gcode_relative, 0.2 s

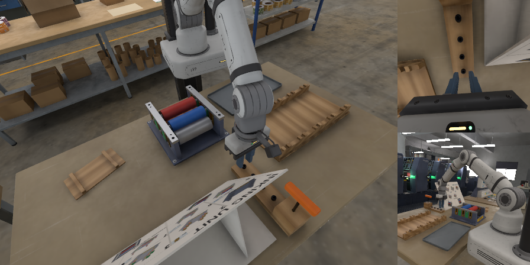R 708 -73 57, 0 0 -100, 19 -98 0, 24. Base. Camera 993 -272 552, -66 17 -73, 35 93 -9

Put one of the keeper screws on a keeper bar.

G91 G1 X0.3 Y0.0 Z-9.0
